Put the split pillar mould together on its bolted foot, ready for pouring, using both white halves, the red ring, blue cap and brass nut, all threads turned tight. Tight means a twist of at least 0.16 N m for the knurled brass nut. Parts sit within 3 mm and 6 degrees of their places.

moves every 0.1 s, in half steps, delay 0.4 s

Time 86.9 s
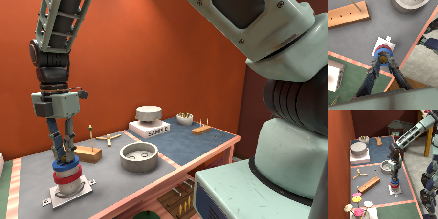C515 R423560357500600500596500471022e486448311

R500502500497606497500
R500502500498606498500
R500502500498606498500
R500502500498600498500
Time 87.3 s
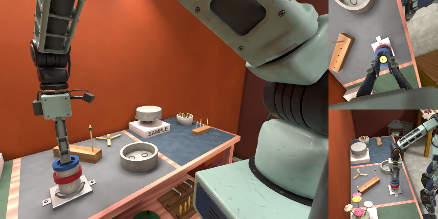C515 R423560356500600500546500411022e484451305

R500502500498562498500
R500500500498520500500
hold
R500500500498500500500
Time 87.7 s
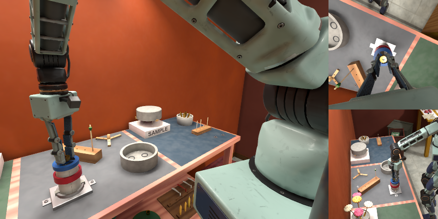C515 R424560356501600500468500405022e481456299

hold
R500500500498500500510
R500500500498496500509
R500500502498486500500
R500498502500448500500e504492507
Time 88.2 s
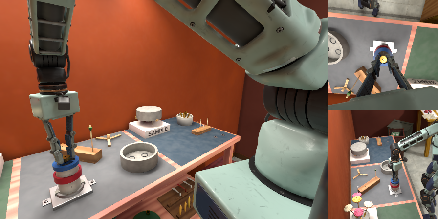C515 R424560356501600500451500413022e480458298

R500498500500412500500
R500500498500396502500
R500500500500392502500
R500500500500390500500
